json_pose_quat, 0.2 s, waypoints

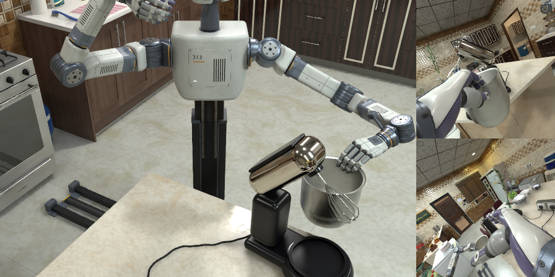R 374 -122 633, 7 96 -28, 99 -3 15, 96, tips 15 -12 123, 21 106 124, 4 106 125, -13 107 122, -28 104 102. L 569 421 187, 17 -58 -79, -49 65 -58, 0, tips 18 -52 120, 20 -67 125, 3 -59 124, -12 -58 120, -28 -68 109. Base. Camera 1720 -14 1082, -82 0 -57, 0 100 0
{"right": {"position": [0.374, -0.122, 0.633], "rotation": [0.375, -0.542, -0.588, -0.470], "gripper": 0.096, "thumb": [0.015, -0.012, 0.123], "index": [0.021, 0.106, 0.124], "middle": [0.004, 0.106, 0.125], "ring": [-0.013, 0.107, 0.122], "little": [-0.028, 0.104, 0.102]}, "left": {"position": [0.569, 0.421, 0.187], "rotation": [0.003, 0.271, -0.907, 0.321], "gripper": 0.000, "thumb": [0.018, -0.052, 0.120], "index": [0.020, -0.067, 0.125], "middle": [0.003, -0.059, 0.124], "ring": [-0.012, -0.058, 0.120], "little": [-0.028, -0.068, 0.109]}, "base": [0.000, 0.000, 0.000]}

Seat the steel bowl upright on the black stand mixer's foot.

{"left": {"position": [0.620, 0.415, 0.188], "rotation": [-0.014, 0.334, -0.883, 0.330], "thumb": [0.010, -0.075, 0.106], "index": [0.021, -0.048, 0.118], "middle": [0.004, -0.049, 0.119], "ring": [-0.012, -0.061, 0.122], "little": [-0.028, -0.067, 0.109]}}
